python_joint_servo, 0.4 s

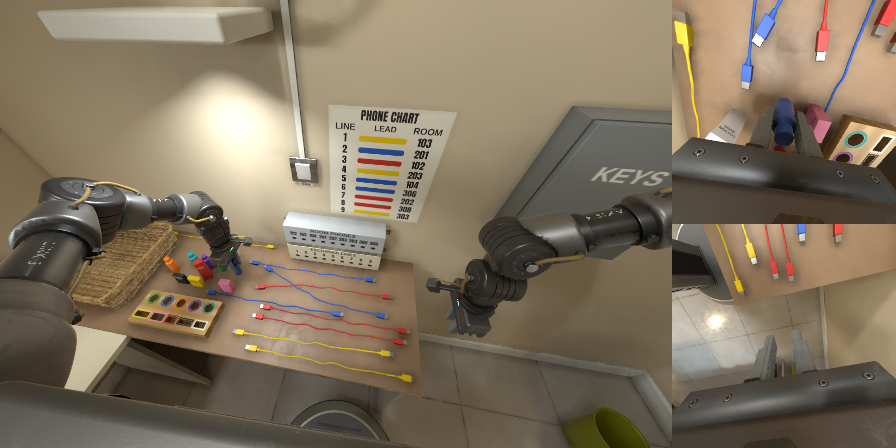R joints 100 34 -126 131 -61 -13 93, 379 -252 998, 0 0 -100, 100 -4 0, 22. L joints 82 41 -124 71 -51 7 32, 546 434 875, 0 -1 -100, -100 3 0, 27. Torso joints 875. Base. Camera 130 10 1572, 69 9 -72, 12 -99 0
right.servo_j([1.746, 0.602, -2.206, 2.292, -1.064, -0.227, 1.621])
right.gripper.move(0.022)
left.servo_j([1.436, 0.723, -2.164, 1.243, -0.884, 0.117, 0.556])
left.gripper.move(0.027)
torso.move(0.875)
base.move(0.000, 0.000, 0.000)

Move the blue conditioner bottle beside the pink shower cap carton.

right.servo_j([1.747, 0.600, -2.206, 2.294, -1.065, -0.228, 1.625])
left.servo_j([1.363, 0.705, -2.167, 1.146, -0.828, 0.137, 0.508])
left.gripper.move(0.025)
